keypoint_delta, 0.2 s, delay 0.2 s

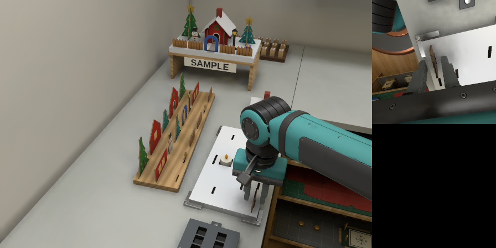R 156 630 549, 0 100 0, -94 0 34, 26. Camera 1497, -1 60 80, 100 1 0

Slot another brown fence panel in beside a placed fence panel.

R480430534500500501500500500
